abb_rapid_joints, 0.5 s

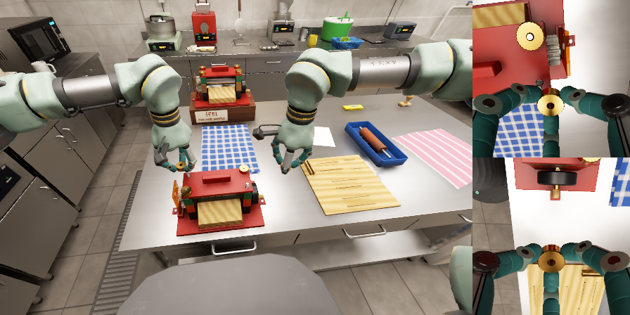R joints 114 42 -108 115 -104 97 -112, 440 -190 192, 0 0 -100, 88 -48 0, 24, tips 0 -20 146, 17 10 146, -17 10 146. L joints 101 27 -94 101 -116 109 152, 485 101 180, 0 1 -100, -40 91 1, 23, tips 0 19 146, 17 -10 146, -17 -10 146. Torso joints 382. Base. Head -7 45. Camera 108 -11 570, 70 -9 -71, -12 -99 0
T_ROB_R: MoveAbsJ [114.1,41.5,-108.5,115.1,-104.1,96.8,-111.6], vmax, fine, tool0;
T_ROB_R: g_MoveTo 23.7;
T_ROB_R: Set_thumb [0.0,-19.5,145.9];
T_ROB_R: Set_index [17.4,10.0,145.7];
T_ROB_R: Set_middle [-17.3,10.0,145.7];
T_ROB_L: MoveAbsJ [100.8,27.4,-93.9,101.3,-115.9,109.0,152.4], vmax, fine, tool0;
T_ROB_L: g_MoveTo 23.4;
T_ROB_L: Set_thumb [0.0,19.1,146.1];
T_ROB_L: Set_index [17.4,-10.0,146.0];
T_ROB_L: Set_middle [-17.2,-10.0,145.9];
Set_torso [382.4];
Set_base [0.0,0.0,0.0];
Set_head [-6.9,44.6];

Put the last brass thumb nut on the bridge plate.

T_ROB_R: MoveAbsJ [112.4,27.0,-107.1,115.5,-101.4,90.9,-156.4], vmax, fine, tool0;
T_ROB_R: g_MoveTo 8.9;
T_ROB_R: Set_thumb [0.0,-7.8,140.8];
T_ROB_R: Set_index [3.4,1.6,138.5];
T_ROB_R: Set_middle [-3.3,1.7,138.6];
T_ROB_L: MoveAbsJ [99.5,25.9,-92.3,102.3,-116.7,109.6,162.0], vmax, fine, tool0;
T_ROB_L: g_MoveTo 8.5;
T_ROB_L: Set_thumb [0.0,7.0,140.1];
T_ROB_L: Set_index [2.4,-3.0,138.0];
T_ROB_L: Set_middle [-2.2,0.0,137.9];
Set_base [0.0,0.1,0.0];
